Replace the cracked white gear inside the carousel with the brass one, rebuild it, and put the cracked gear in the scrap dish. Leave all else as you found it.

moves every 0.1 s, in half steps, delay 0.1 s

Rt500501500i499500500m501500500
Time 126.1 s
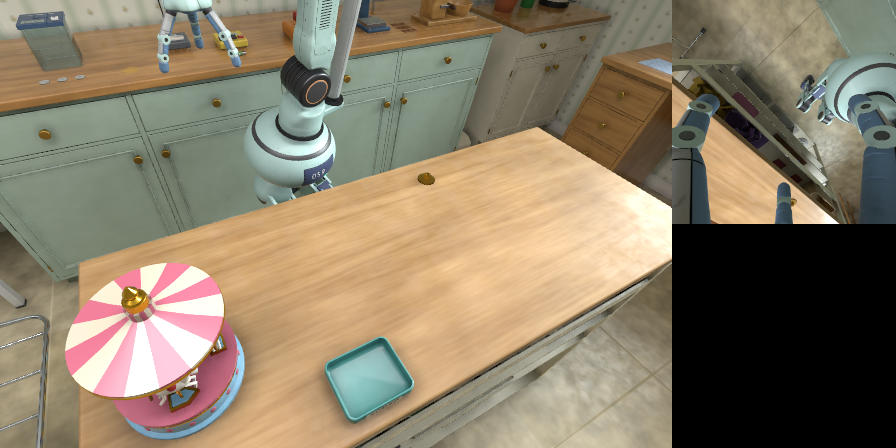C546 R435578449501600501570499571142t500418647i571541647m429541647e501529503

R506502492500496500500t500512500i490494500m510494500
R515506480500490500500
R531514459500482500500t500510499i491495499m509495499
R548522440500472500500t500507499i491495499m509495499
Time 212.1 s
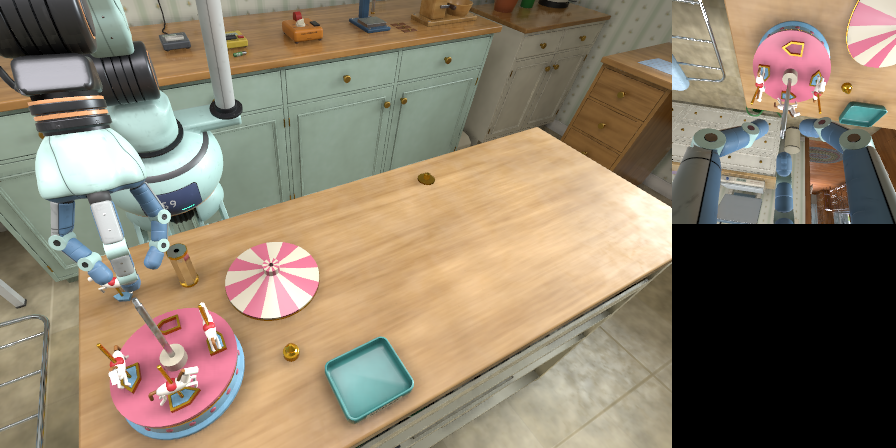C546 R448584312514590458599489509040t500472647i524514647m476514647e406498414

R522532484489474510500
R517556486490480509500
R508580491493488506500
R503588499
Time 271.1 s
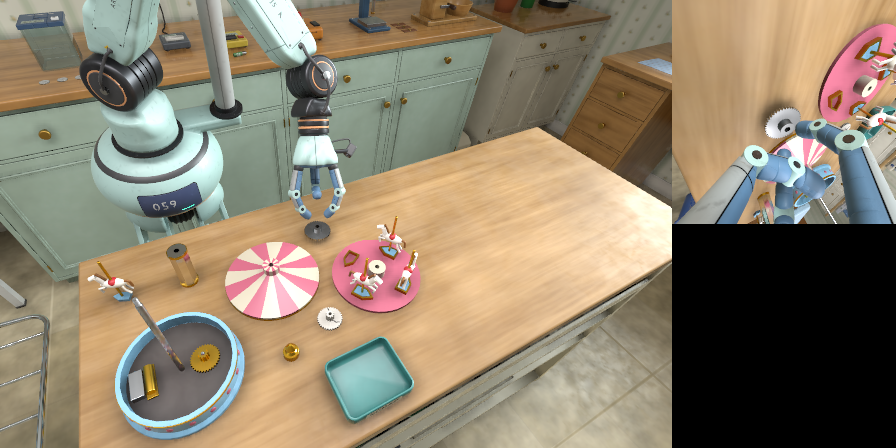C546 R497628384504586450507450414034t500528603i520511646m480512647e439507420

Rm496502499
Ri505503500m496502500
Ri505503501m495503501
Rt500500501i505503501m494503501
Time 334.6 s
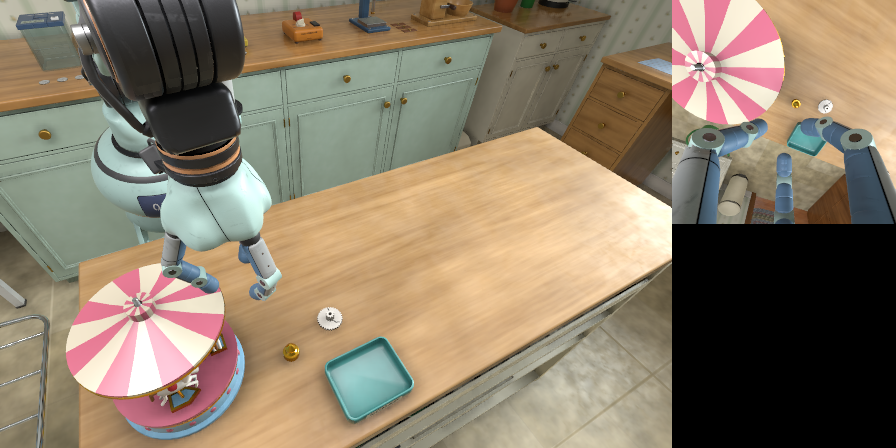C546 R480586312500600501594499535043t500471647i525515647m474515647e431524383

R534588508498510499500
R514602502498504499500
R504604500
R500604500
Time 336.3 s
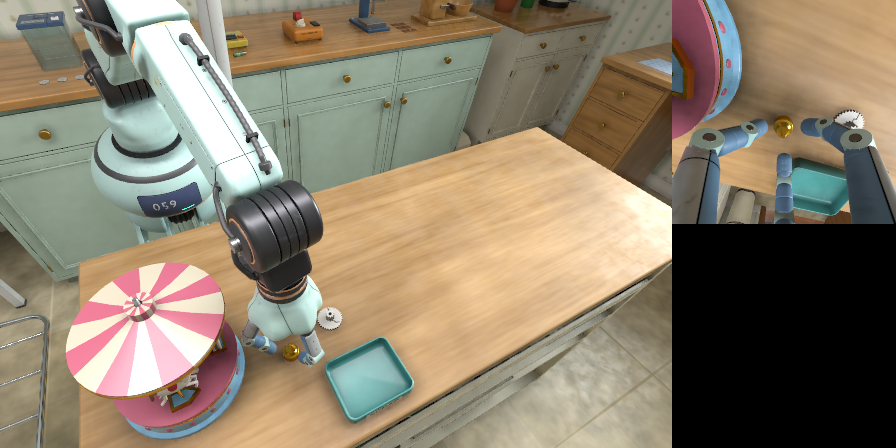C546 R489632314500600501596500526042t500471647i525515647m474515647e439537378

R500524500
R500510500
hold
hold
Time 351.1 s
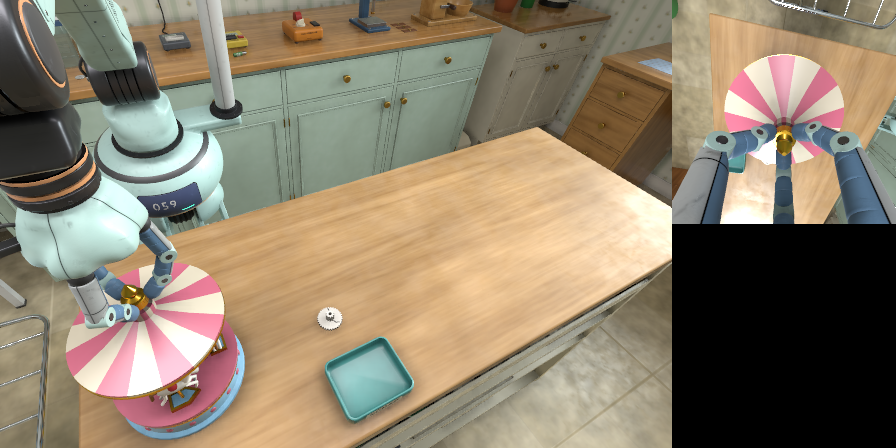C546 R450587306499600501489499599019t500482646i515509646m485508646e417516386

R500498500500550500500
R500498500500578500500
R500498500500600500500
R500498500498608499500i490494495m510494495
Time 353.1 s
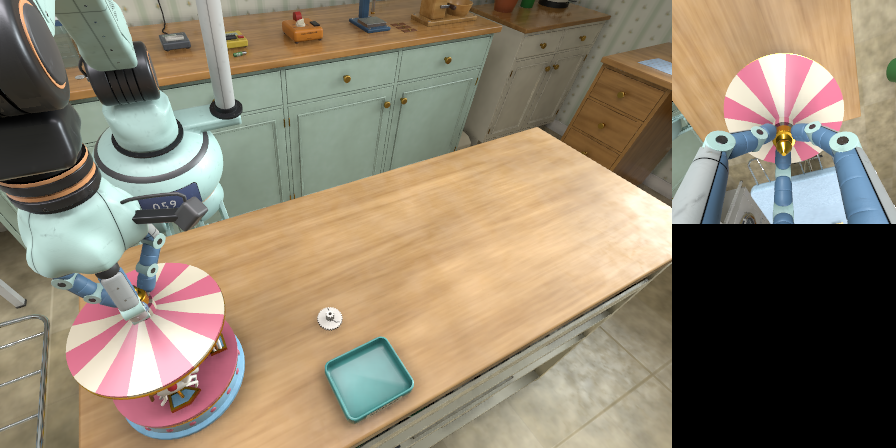C546 R449587306499600501451500413019t500482646i515509646m485508646e417516386

R502498501498610499500
R501498498500610500500
R501498498500610500500
R500498500498610499500
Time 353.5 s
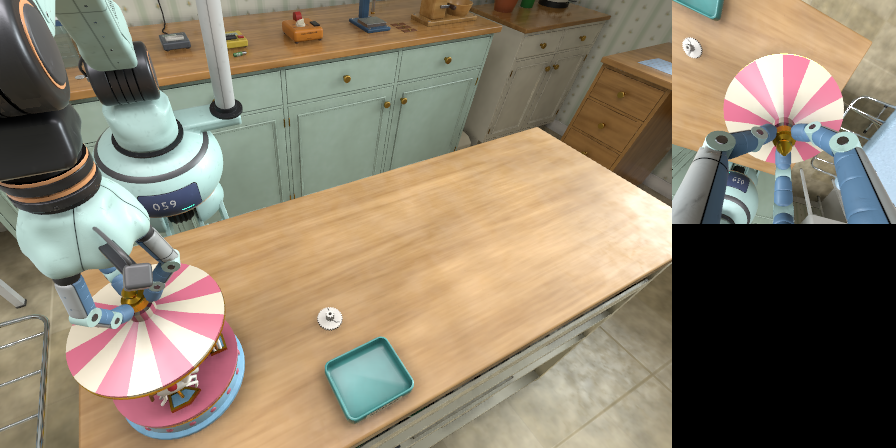C546 R450587306499600501403499477019t500483646i515509646m485508646e417516386

R500498500498610499500
R501498498500610500500
R501498498500606500500
R500498500500578500500i487492493
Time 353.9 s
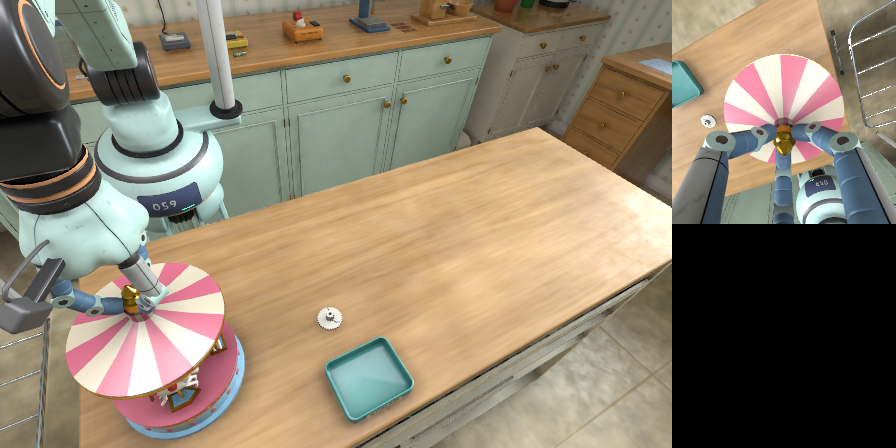C546 R450587306499600501417499555019t500483646i515509646m485508646e417516386

R500498500500548500500
R500498500500522500500t500508497i489493494m511494494
Rt500506497i492494495m509495495
R500498500500502500500
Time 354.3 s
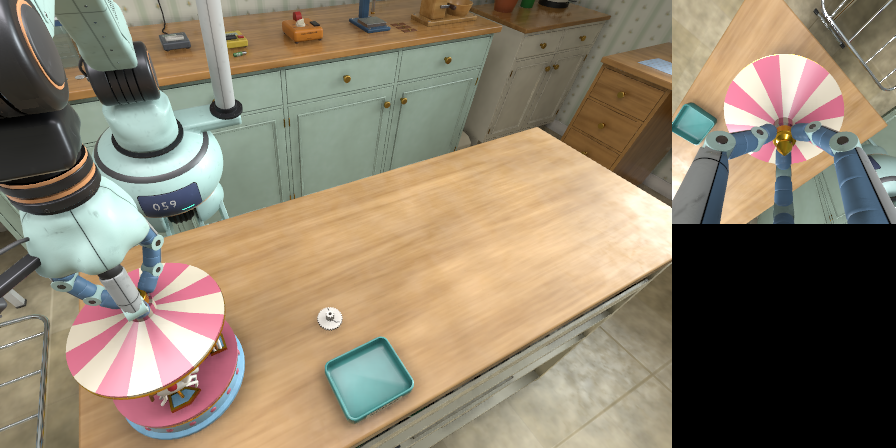C546 R450587306500600501438499579019t500482646i515509646m485508646e417516385

Rt500507497
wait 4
R498496499
hold
hold
Rt500506497i492496496m507496496
Rt500502499i497499499m503499499
Rt500499500i501500500m499501500
Rt500497500i503501500m497501500
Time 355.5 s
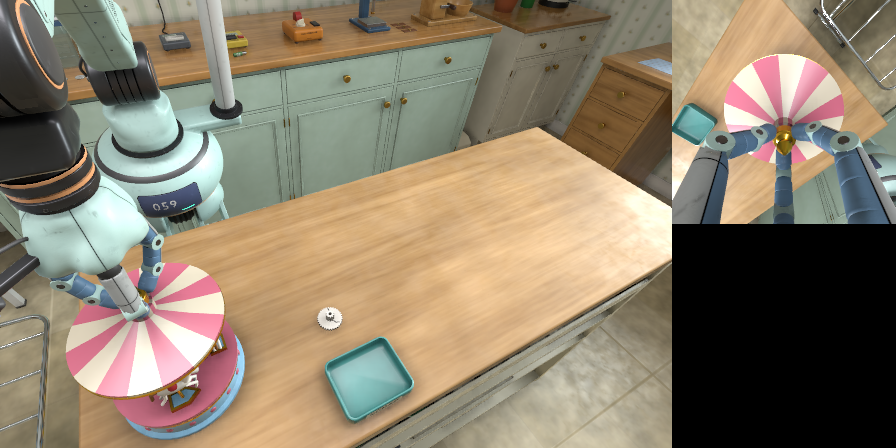C546 R450587306500600501438499579020t500482646i516509646m484509646e417516385

R500498500t500496500i504502500m497502500
hold
Ri502501500m498501500
Rt500499500i501501500m498501500
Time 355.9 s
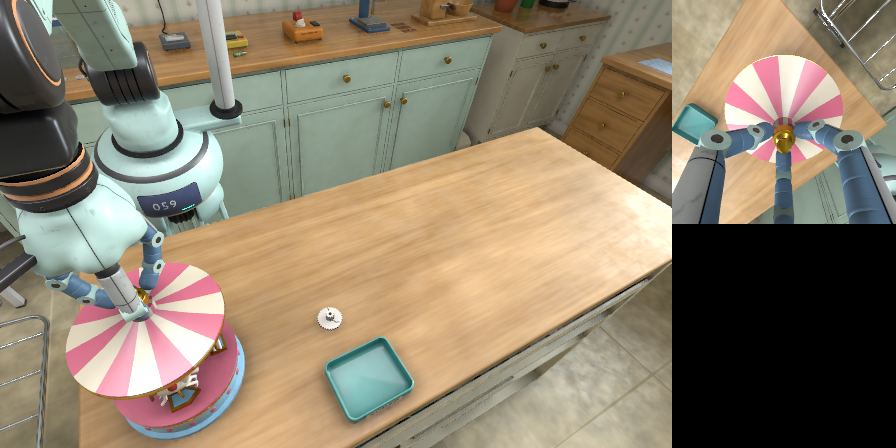C546 R450587306500600501438499579028t500478646i520511646m481511647e417516385

R500502500500496500500t500499500
R500500500500476500500m499501500
R500500500500450500500
R500500500500422500500
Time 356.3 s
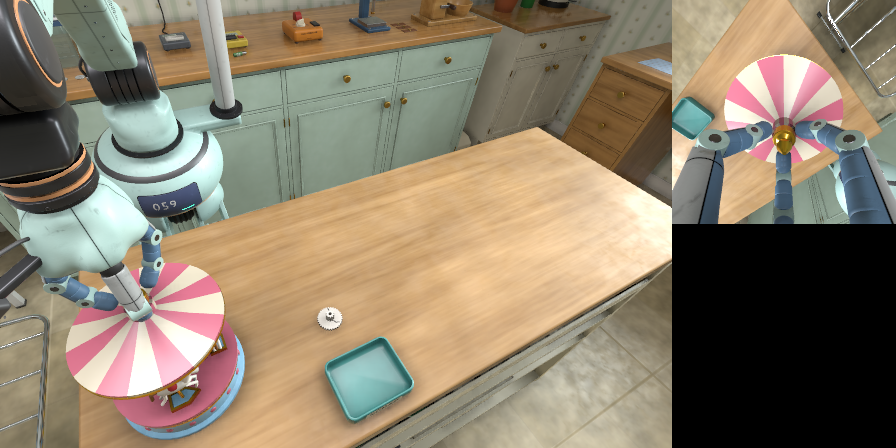C546 R450587306500600501429499570031t500477646i520511646m479511647e417516385

R500500500500402500500
R500500500500390500500
R500500500500390500500
R500500500500390500500
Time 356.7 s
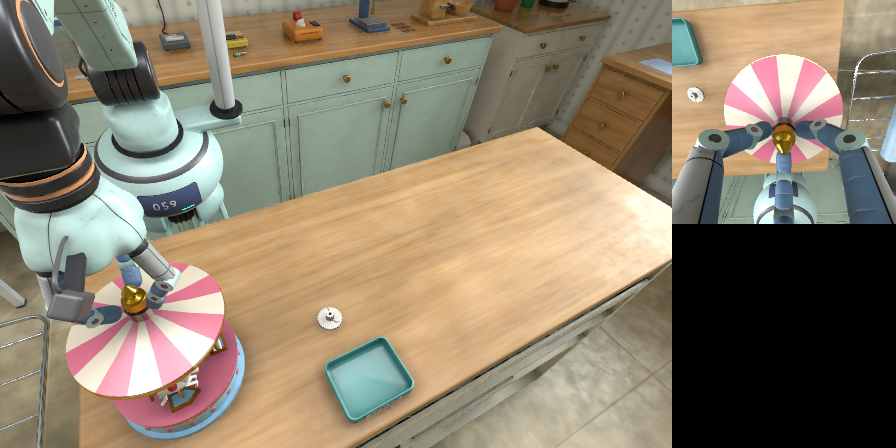C546 R450587306499600501400499504031t500477646i520511646m479512647e417516386

R500500500500390500500
R500500500500390500500
R500500500500390500500
R500500500500390500500
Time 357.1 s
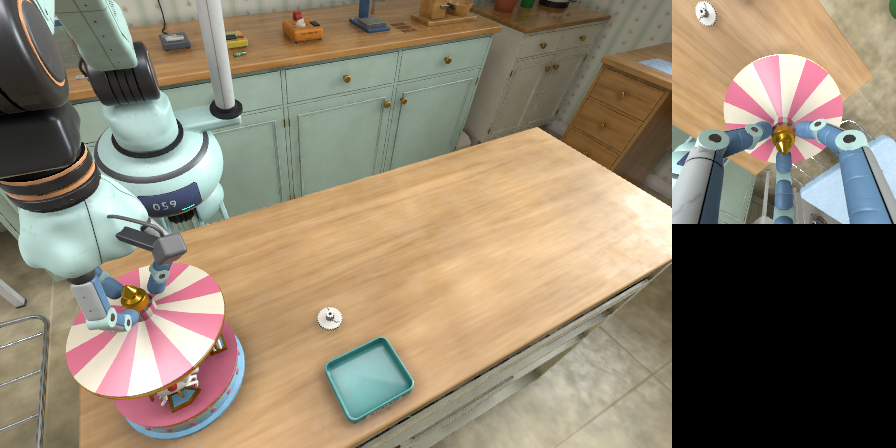C546 R450587306499600500430500429031t500477646i520511646m479512647e417516386

R500500500502390501500
R500500500502390501500
R500500500500390500500
R500500500500390500500
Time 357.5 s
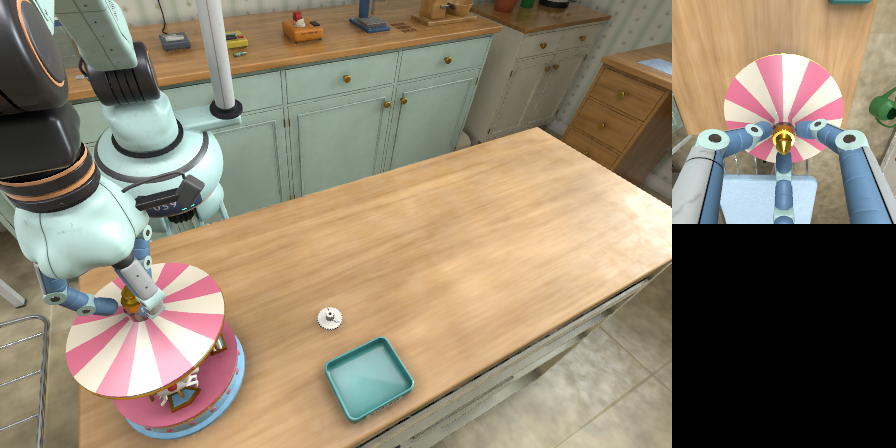C546 R450587306499600501504501400031t500477646i520511646m479512647e417516386

R500500500500390500500
R500500500500390500500
R500500500500388500500
R500500500499388502500
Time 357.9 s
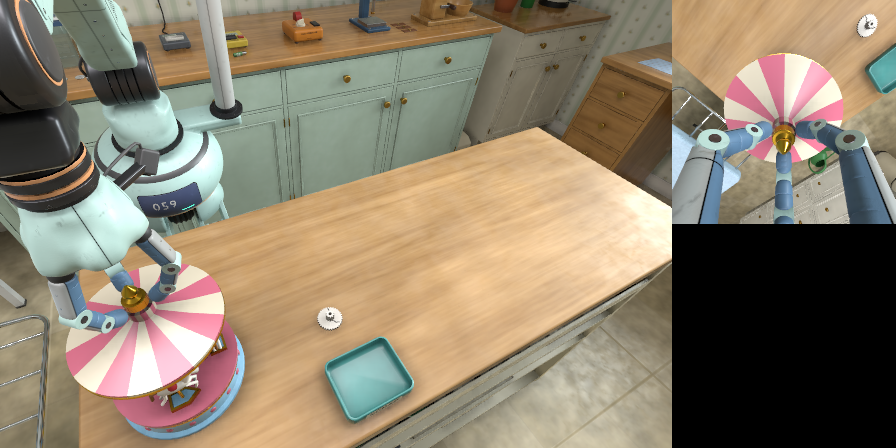C546 R450587306500600500576500435031t500477646i520511646m479512647e417515386

R500500500499390502500
R500500500502390501500
R500500500502390501500
R500500500500390500500
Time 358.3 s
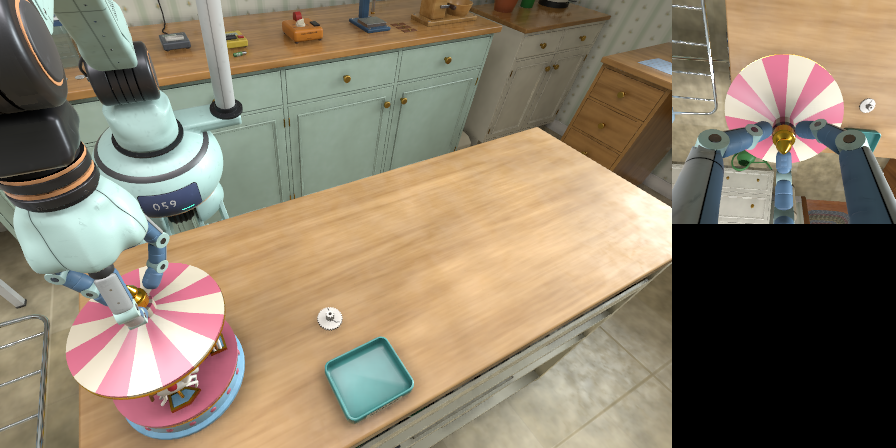C546 R450587306500600501599500512031t500477646i520511646m479512647e417516386

R500500500500388500500
R500500500500390500500
R500500500500390500500
R500500500500390500500
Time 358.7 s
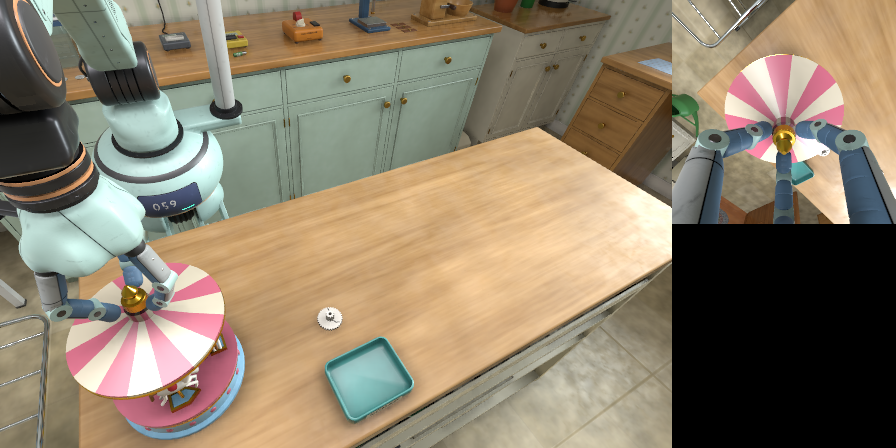C546 R450587306500600501558499582031t500477646i520511646m479512647e417516386

R500500500500394500500
R500500500500422500500
R500500500500454500500
R500500500499478502500
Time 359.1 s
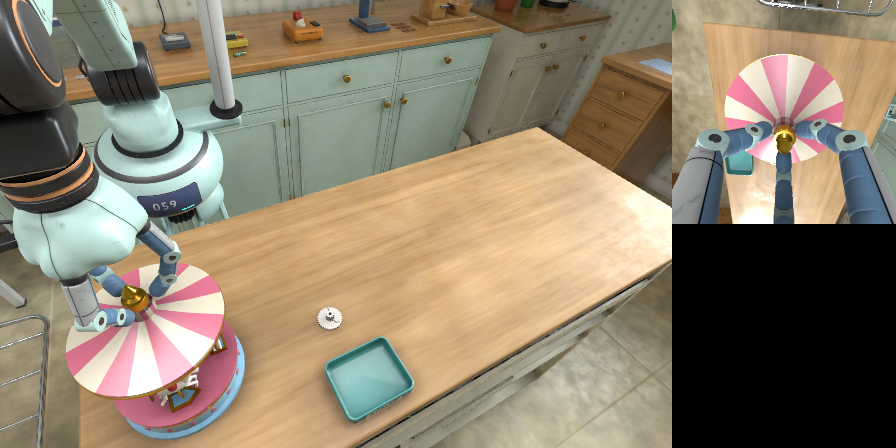C546 R450587306500600501495499600031t500477646i520511646m479512647e417516386

hold
R500500500500498500500
hold
hold
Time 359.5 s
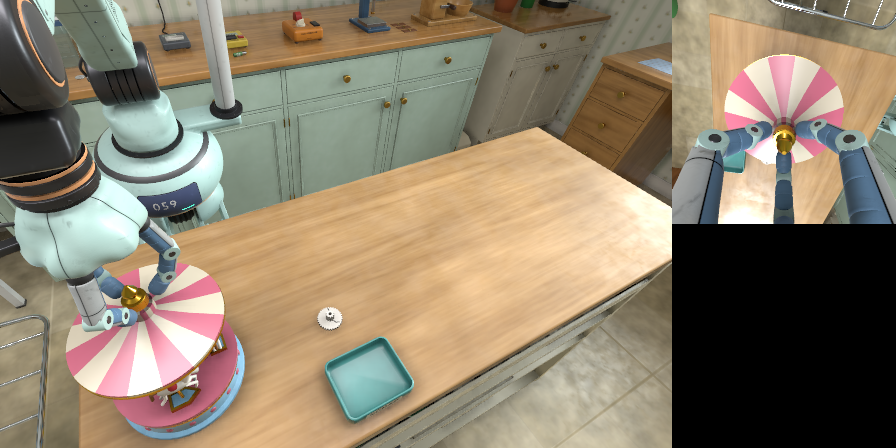C546 R450587306499600501488499599031t500477646i520511646m479512647e417516386

hold
hold
R500502500
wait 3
Rt500504500i496498500m504498500
hold
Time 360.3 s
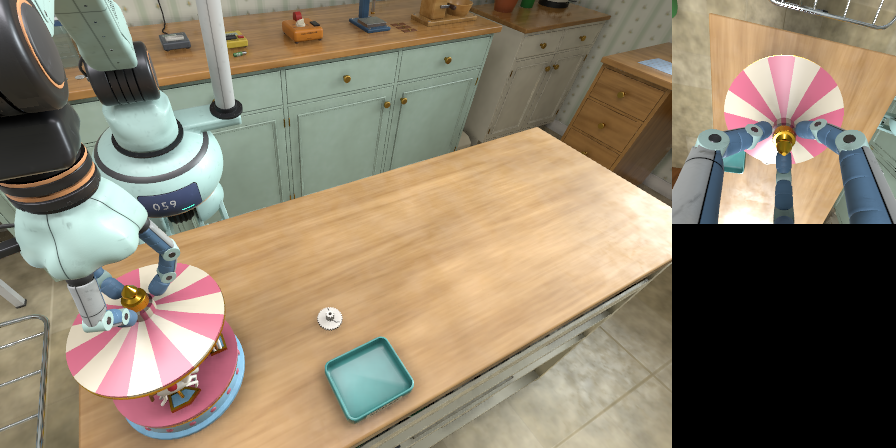C546 R450587306499600501489499599031t500477646i520511646m479512647e417516386

Rm504498500
Rt500504500i496498500m504498500
Rm504497500
Rt500504501i501500500m500500499
Rt500503499i495497498m506497497
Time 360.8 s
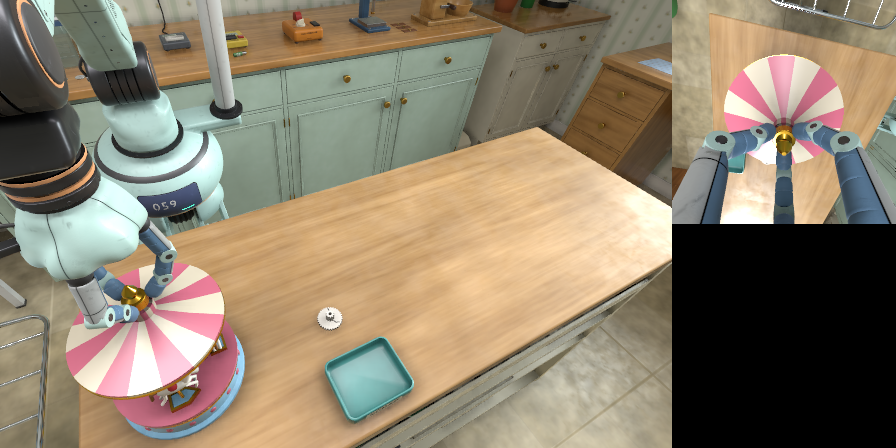C546 R450587306499600501489499599022t500482647i517509647m483510647e417516386

Rt500507496i489494494m512494494
Rt500510494i484491491m516491491
Rm515491492
R500500500500514500500i486492492
R500500500500538500500
R500500500500564500500i486492493
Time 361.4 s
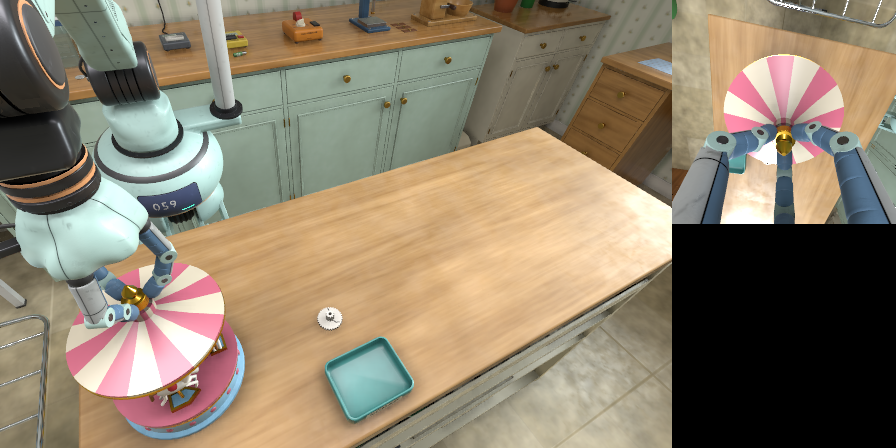C546 R450587306499600501493499600019t500483646i515509646m485509646e417516386

R500498500498590499500
R500498500498606499500
R500500500500608500500
R500500500500610500500
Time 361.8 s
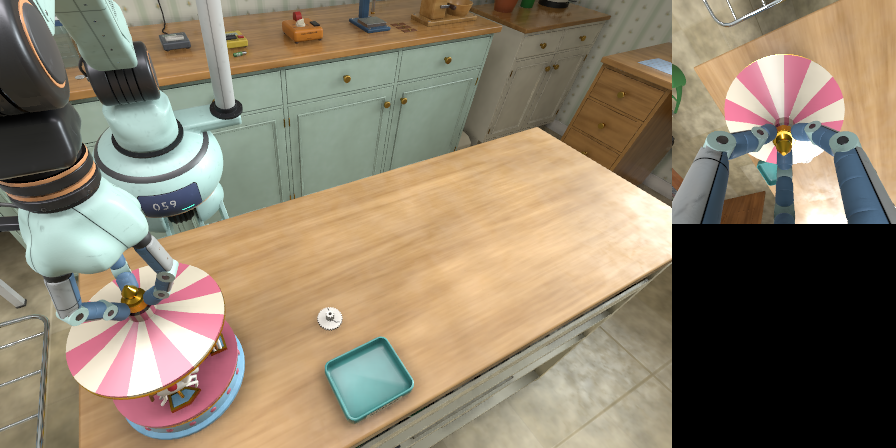C546 R450587306500600500552500586019t500483646i515508646m485509646e417515386

R500498500500610500500
R500498500500610500500t500510495i486493493m513490493
R500500500500612500500
R500500500498610499500
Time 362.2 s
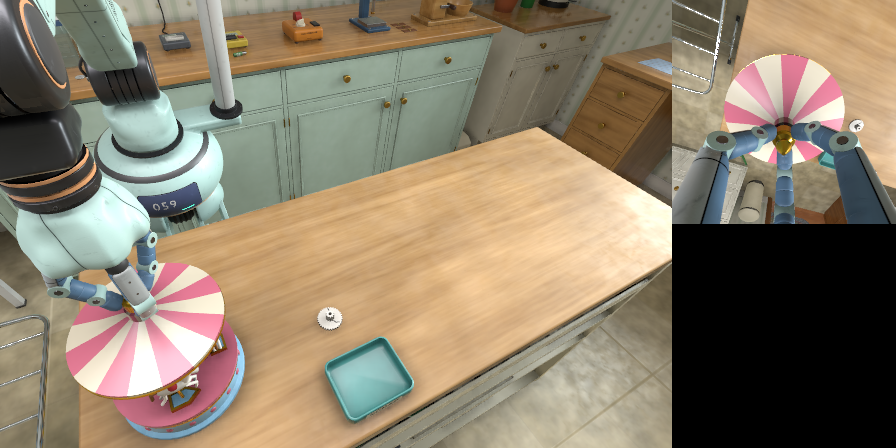C546 R450587306499600501598501520019t500483646i515508646m485509646e417516386

R500498500498610499500
R500498500501610498500
R500500500501610498500
R500500500500610500500
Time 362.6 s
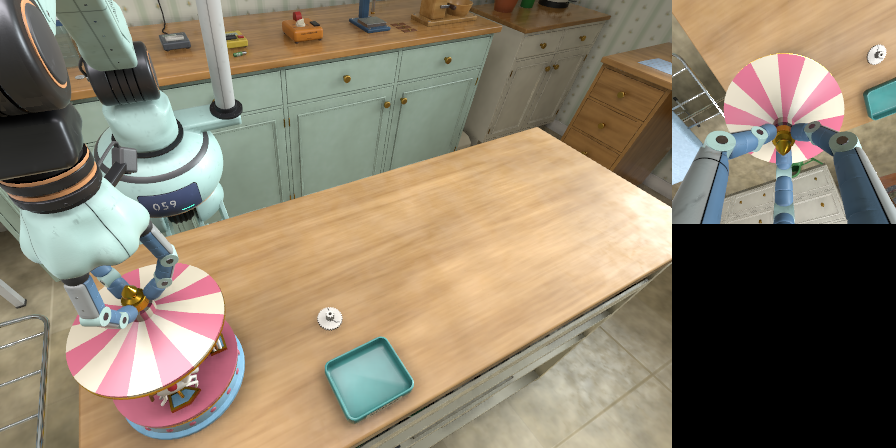C546 R450587306500600500581501441019t500482646i515508646m485509646e417516386

R500498500500610500500
R500498500500610500500
R500498500498612499500
R500498500498610499500
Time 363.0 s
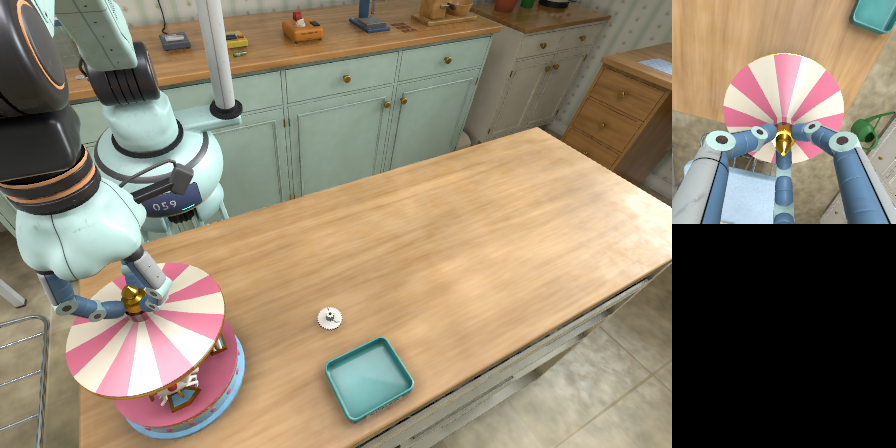C546 R450587306499600501511501401019t500482646i515508646m485509646e417516386

R502498501500610500500
R502498501500612500500
R500498500500610500500
R500498500498610499500
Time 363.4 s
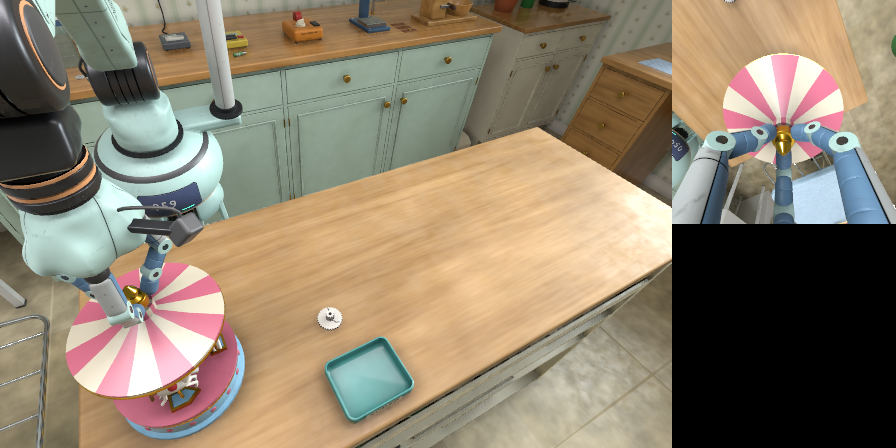C546 R450587306499600501435500424019t500483646i514508646m485509646e417516386

R502498501498610499500
R502498501500612500500
R502498501500610500500
R502498501498610499500
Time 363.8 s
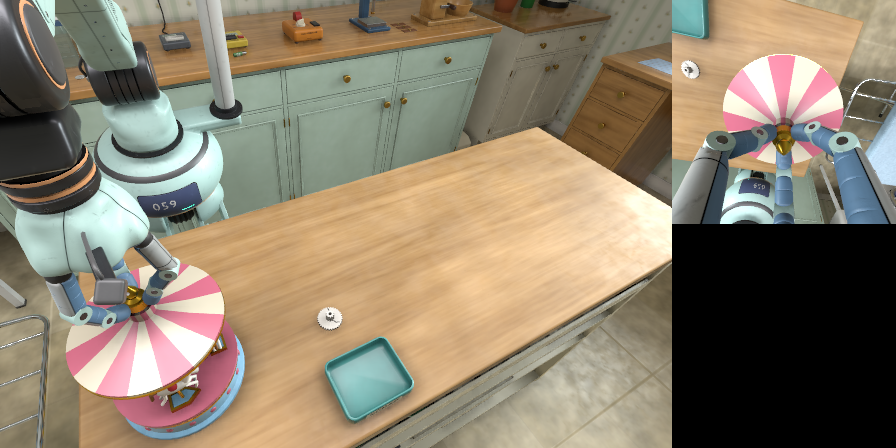C546 R449587306499600501400499498019t500483646i515509646m485509646e417516386

R502498501498610499500
R500498500500592500500
R501500498500562500500
R501500498500534500500
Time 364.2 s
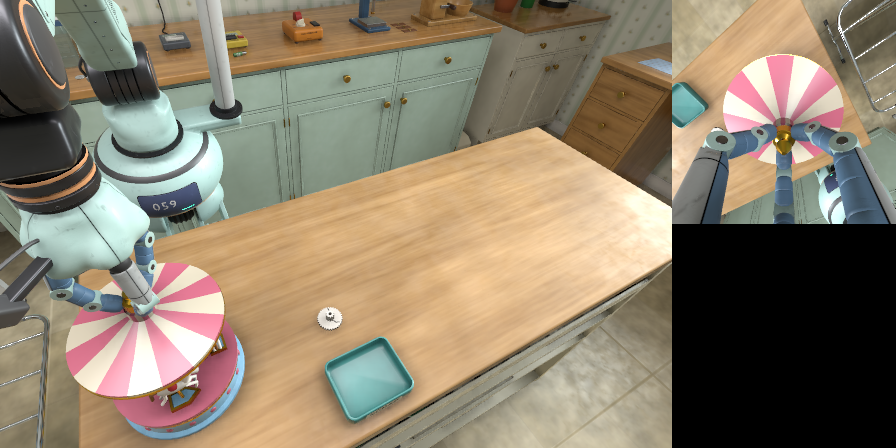C546 R449588306499600501427499568019t500483646i515508646m485509646e417516386

hold
R500500500500502500500
hold
hold
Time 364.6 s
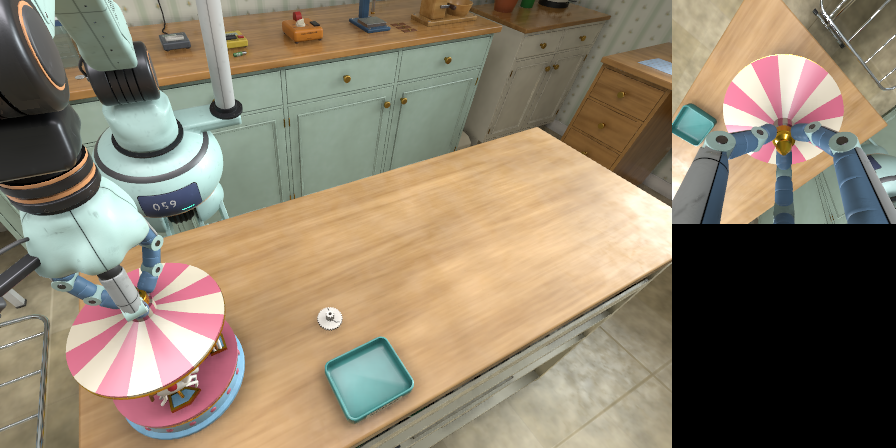C546 R449588306499600501438499579019t500483646i515509646m485509646e417516386

Rt500505498i493496497m507495497
Rt500501500i499500500m501500500
Rt500498500i502501500m498501500
Rt500496500i503502500m497502500
Ri503502499m497502499
hold
Rt500499500i502501500m497501500
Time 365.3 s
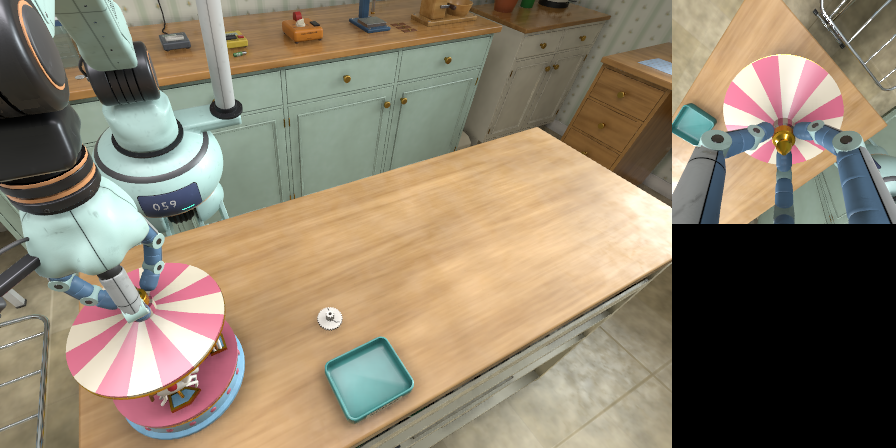C546 R450588306499600501438499579027t500478646i518511646m482511646e417516386

Rt500499500
R500500500500488500500t500498500i502501500
R502500501500464500500i501501500
R502500501500436500500
R500500500500410500500i501500501
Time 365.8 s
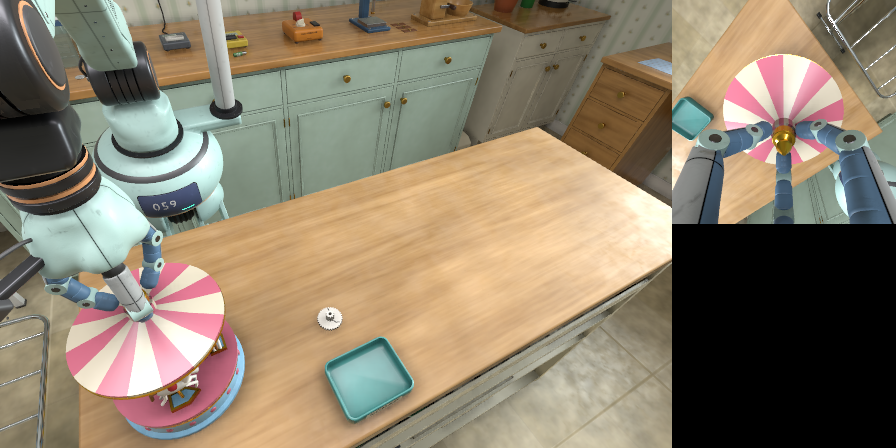C546 R450588306499600501429499570031t500477646i520512646m479512647e417516386

R498500499500396500500
R500500500500392500500
R500500500500390500500
R500500500500390500500
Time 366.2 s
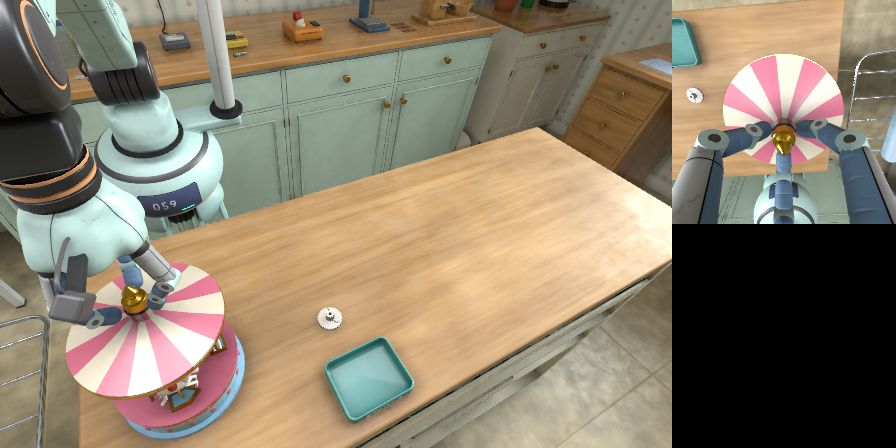C546 R450588306499600500400499504032t500476646i521512647m479512647e417516386

R500500500502390501500
R500500500502390501500
R500500500500388500500
R500500500500388500500
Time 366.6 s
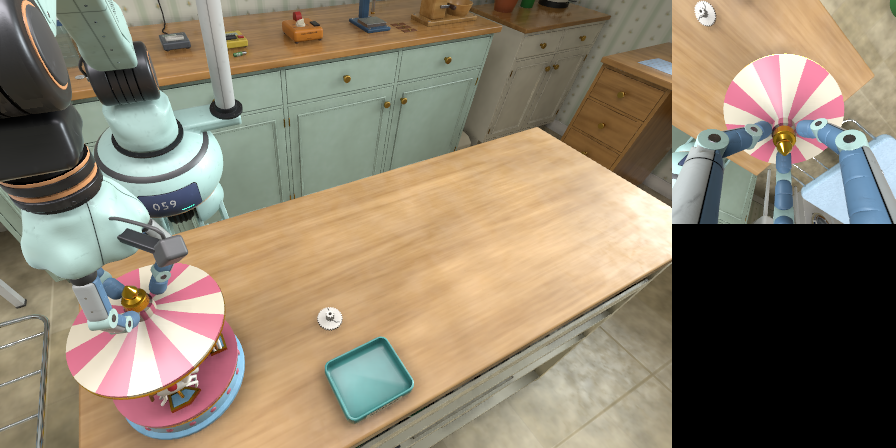C546 R450588306499600501429500430032t500476646i521512647m479512647e417516386

R500500500500390500500
R500500500502390501500
R500500500502390501500
R500500500500390500500
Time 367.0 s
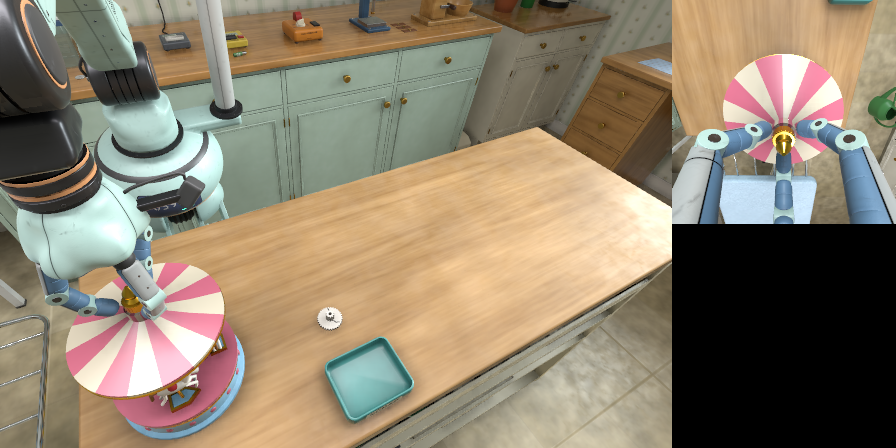C546 R450587306499600500505500400032t500476646i521512647m479512647e417515386

R500500500500392500500
R500500500500390500500
R500500500500388500500
R500500500500388500500
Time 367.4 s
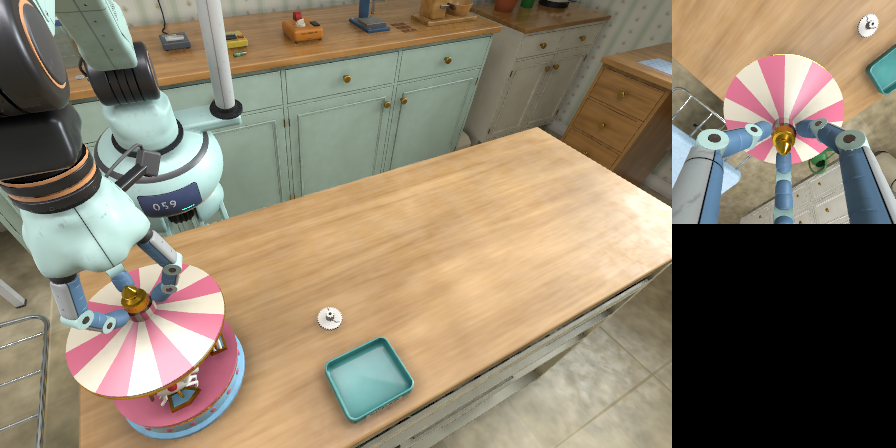C546 R450588306500600500576500435032t500476646i521512647m479512647e417515386

R500500500499392502500
R500500500499390502500
R500500500502390501500
R500500500502390501500
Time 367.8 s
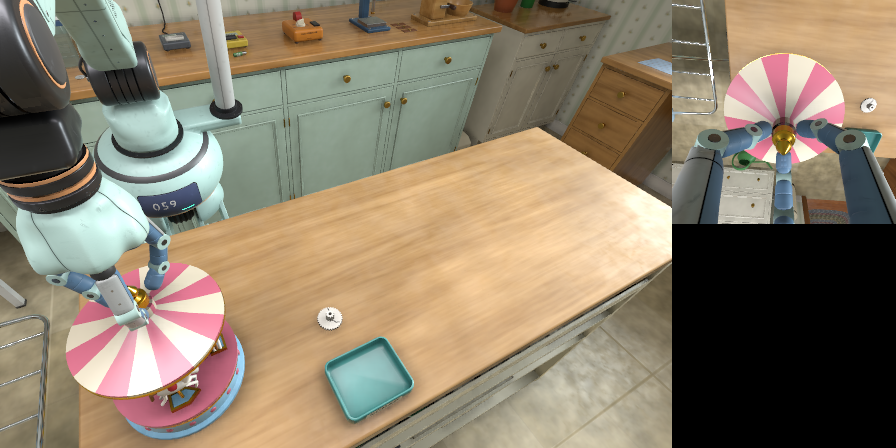C546 R450588306500600500599500513032t500476646i521512647m479512647e417515386

R500500500500390500500
R500500500500390500500
R500500500500390500500
R501500498500390500500
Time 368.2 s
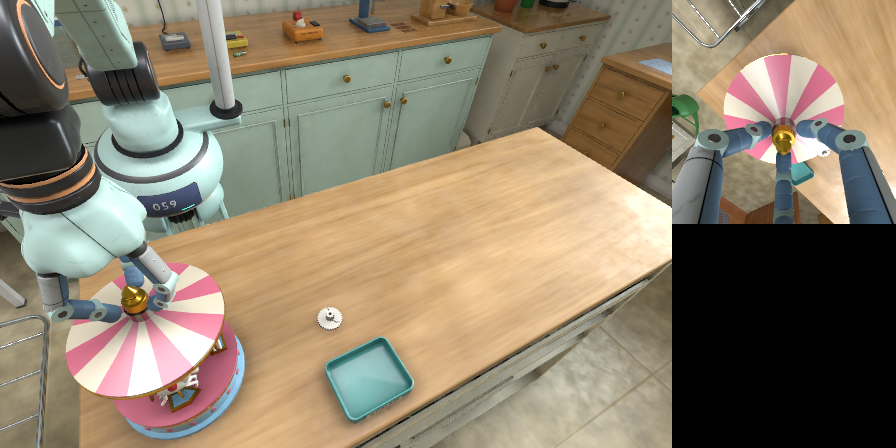C546 R450587306500600501558499582032t500476646i521512647m479512647e417516386

R500500500500406500500
R500500500500436500500
R500500500500466500500
R500500500500486500500
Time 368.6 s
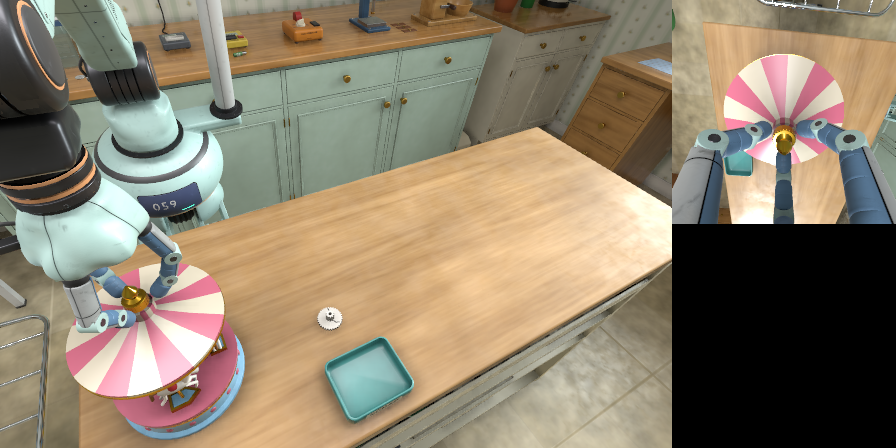C546 R450588306500600501495499600032t500476646i521512647m479512647e417516386

hold
hold
Rt500504501i495497500m504498500
hold
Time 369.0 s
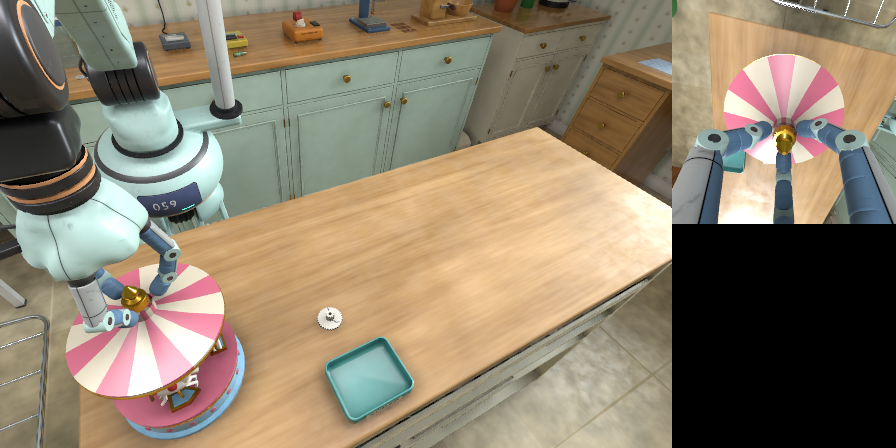C546 R450588306500600501488499599032t500476646i521512647m479511647e417516386

Rt500504500i495497499m505498500
Rt500506500i495497500m505498500
Rt500501499i498499499m501500499
Rt500504498i494497497m504497497
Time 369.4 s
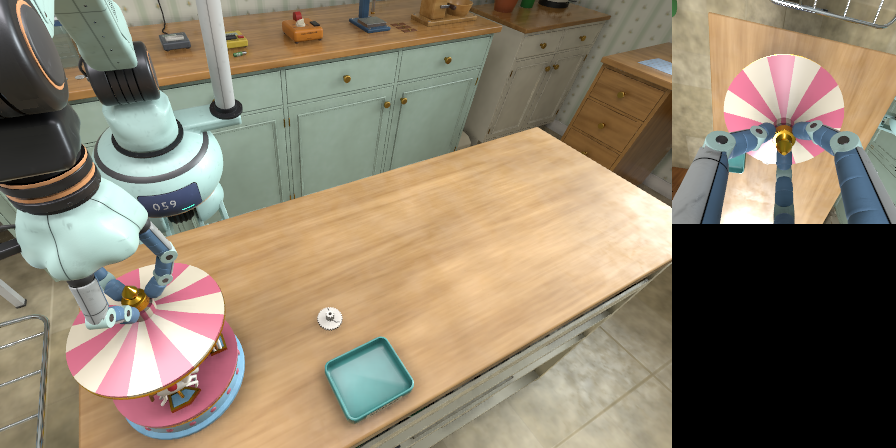C546 R450588306500600501489499599022t500481647i517509647m484509647e417516386

Rt500507496i490494494m508495495
Rt500508496i488494494m510494495
R500500500500504500500
R500498500500524500500t500507497m509495496
R500498500500550500500
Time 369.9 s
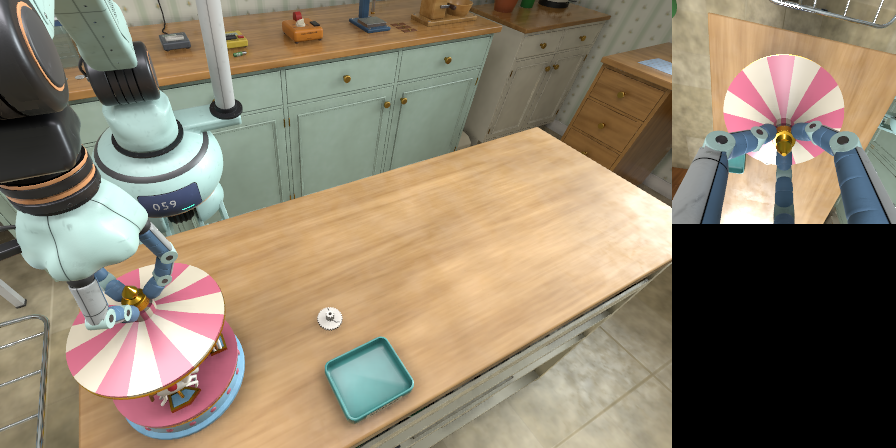C546 R450588306500600501490499599019t500482646i516509646m485509645e417516386

R500498500498578499500
R500498500498600499500
R502498501500610500500t500507497i488494494m509494495
R500498500500612500500t500508496i487493493m510493494
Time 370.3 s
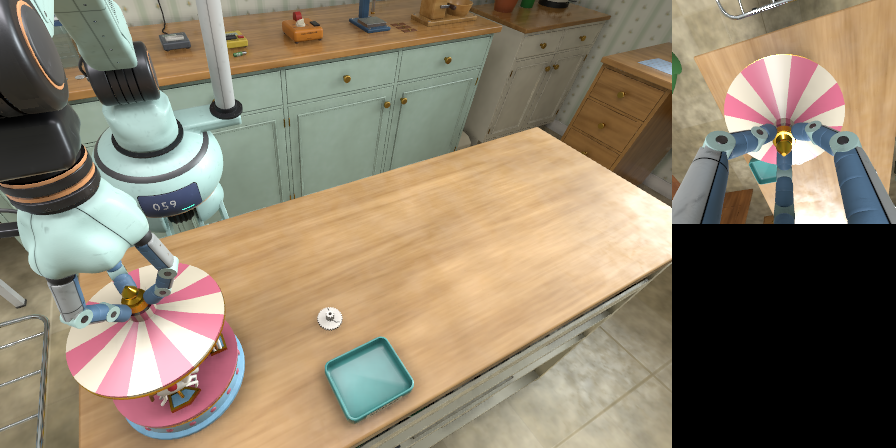C546 R450588306500600500542500591019t500483646i516509646m485509646e417515386

R500498500500610500500t500510496i485493493m512492494
R500498500500610500500i484492492
R500498500500610500500
R500498500500610500500t500510495m512492493
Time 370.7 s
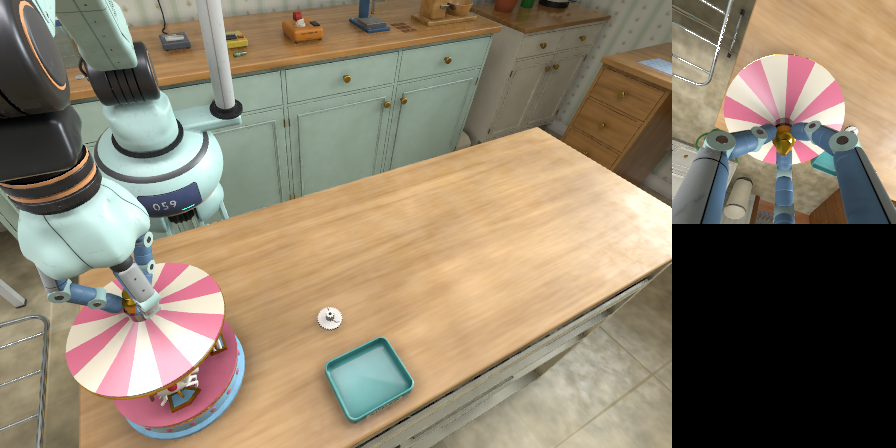C546 R450588306500600500595500530019t500483646i516508646m485509646e417515386

R500498500500610500500
R500498500498610499500
R500498500498610499500
R500498500500610500500
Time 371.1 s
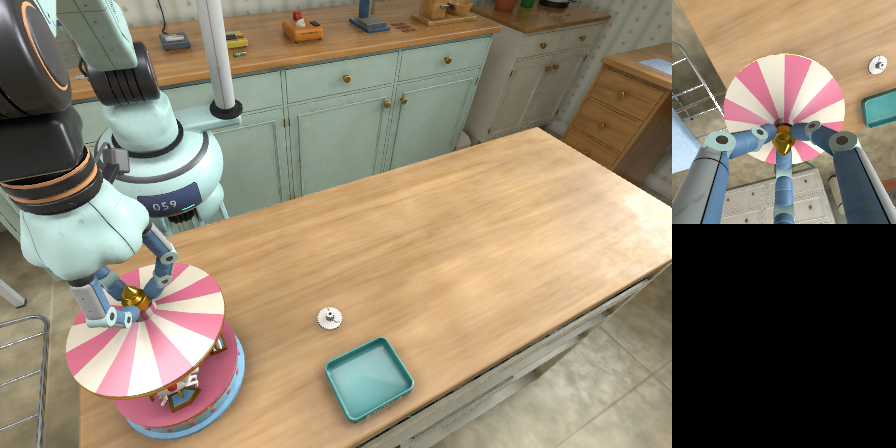C546 R450588306499600500586501450019t500482646i516508646m485508646e417515386

R500498500501612498500
R500498500498608499500
R500498500500610500500
R500498500500612500500
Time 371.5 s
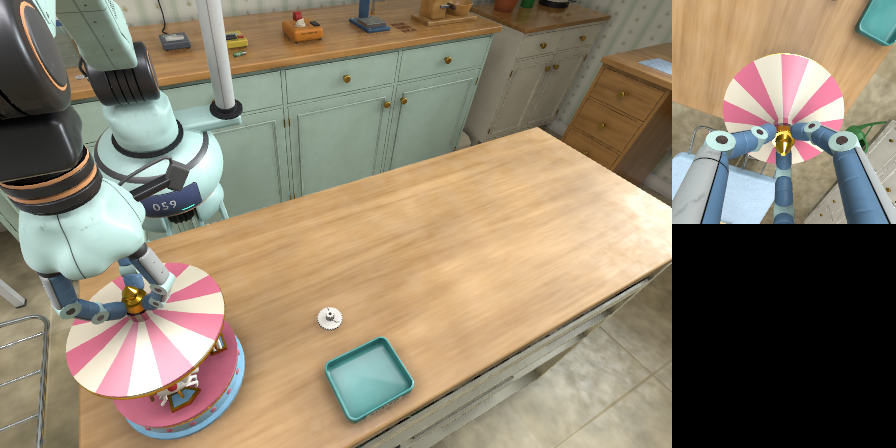C546 R450588306499600500522500402019t500482646i515508646m485508646e417515386

R500498500498612499500
R500498500498610499500
R500498500500610500500
R500498500500610500500
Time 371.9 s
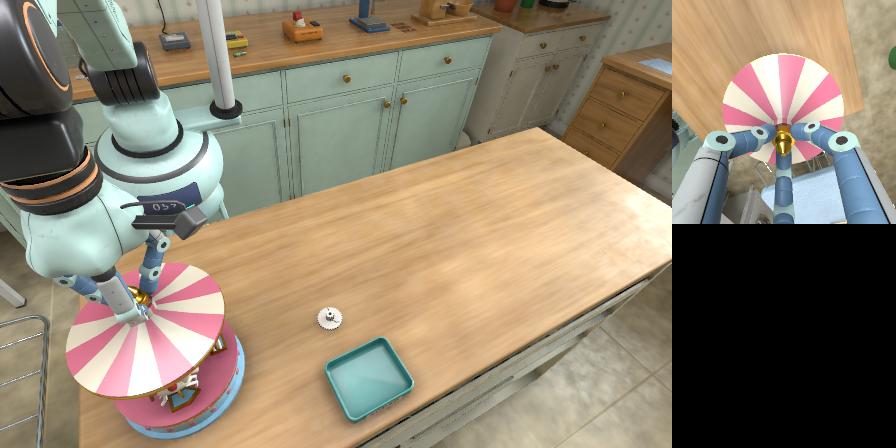C546 R450588306499600500442500418019t500482646i515508646m485508646e417516386

R500498500498610499500
R500498500498610499500
R502498501498610499500
R502498501500608500500
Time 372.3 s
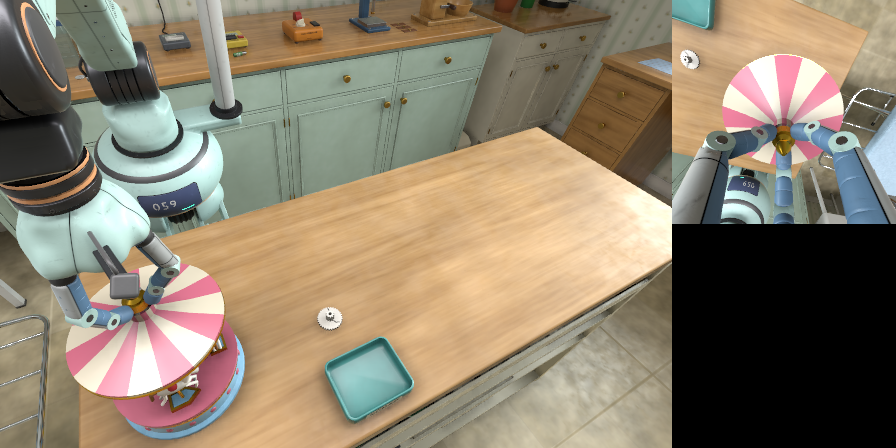C546 R450588306499600501401499488019t500483646i515508646m485508646e417516386

R502498501500610500500
R500498500500606500500
R500498500498578499500
R502498501498548499500i485493492m513492493
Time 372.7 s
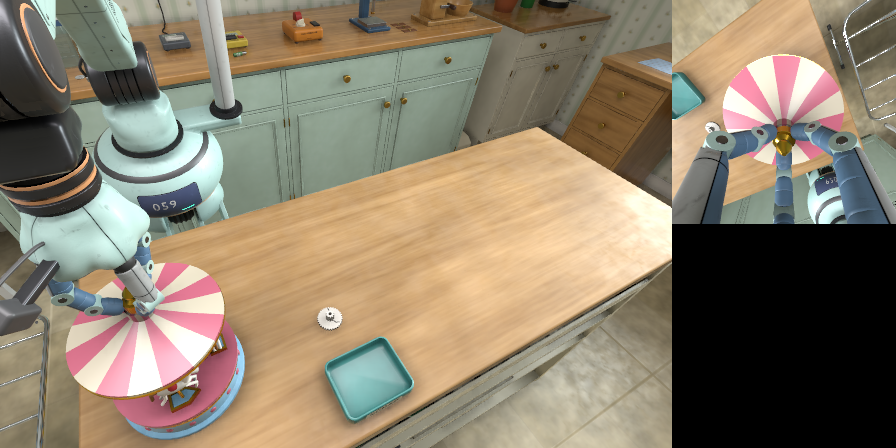C546 R449588306499600501422499563019t500483646i515508646m485509646e417516385

R502498501500524500500t500508496i487495493m511494494
Rt500509496i485494492m512493493
Rt500510496m513492493
Rt500509496m511493494
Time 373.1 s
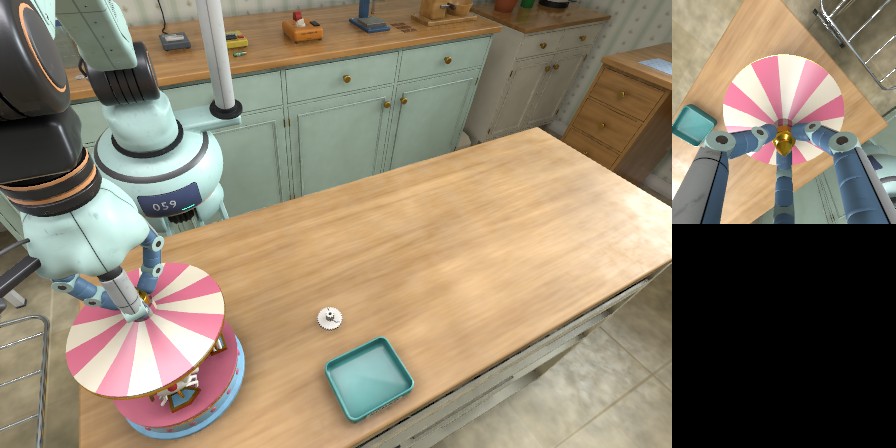C546 R450588306499600501439499579019t500483646i515509646m485509646e417516386

Rt500507497i488495494m509494495
Rt500502499i496498498m503498499
Rt500499500i501500500m499501500
Rt500497500i503501500m497502500
Rt500496500i503502500m497502500
R500500500
Rt500499500
